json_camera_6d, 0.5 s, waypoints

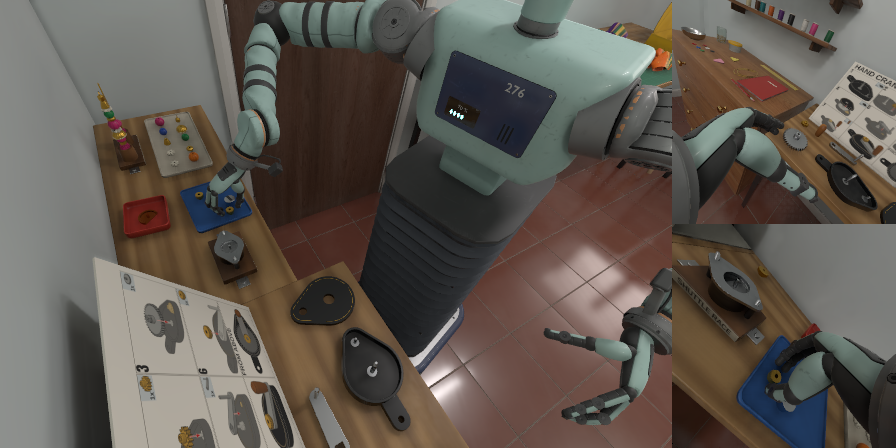R -247 -38 770, -7 65 76, -85 36 -39, 26, tips 13 20 104, 20 59 105, 5 58 105. L 306 200 450, -92 16 37, 6 -86 50, 81, tips 13 10 103, 18 -89 104, 3 -89 105. Base. Camera 601, 8 -65 -76
{"right": {"position": [-0.247, -0.038, 0.770], "rotation": [0.529, 0.671, -0.520, -0.846, 0.363, -0.392], "gripper": 0.026, "thumb": [0.013, 0.020, 0.104], "index": [0.020, 0.059, 0.105], "middle": [0.005, 0.058, 0.105]}, "left": {"position": [0.306, 0.200, 0.450], "rotation": [-0.398, -0.481, -0.781, 0.057, -0.863, 0.502], "gripper": 0.081, "thumb": [0.013, 0.010, 0.103], "index": [0.018, -0.089, 0.104], "middle": [0.003, -0.089, 0.105]}, "base": [0.000, 0.000, 0.000]}

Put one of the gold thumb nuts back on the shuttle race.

{"right": {"position": [-0.248, -0.035, 0.773], "rotation": [0.529, 0.671, -0.520, -0.845, 0.361, -0.393], "gripper": 0.013, "thumb": [0.013, 0.026, 0.104], "index": [0.020, 0.051, 0.105], "middle": [0.005, 0.050, 0.105]}, "left": {"position": [0.306, 0.200, 0.450], "rotation": [-0.398, -0.481, -0.781, 0.058, -0.863, 0.502], "gripper": 0.081, "thumb": [0.013, 0.010, 0.103], "index": [0.018, -0.089, 0.104], "middle": [0.003, -0.089, 0.105]}, "base": [0.000, 0.000, 0.000]}
